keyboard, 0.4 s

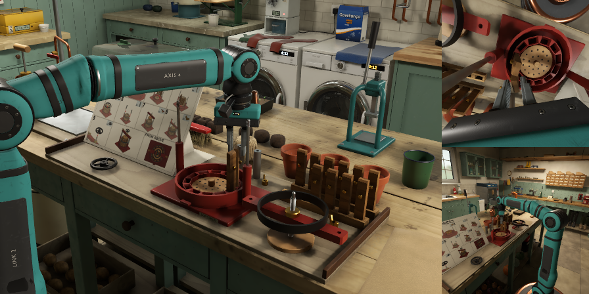R 42 509 1178, 0 100 0, -99 0 16, 22. Camera 660, 0 39 92, 100 0 0

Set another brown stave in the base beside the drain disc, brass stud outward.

> d3 r26 i1 q1
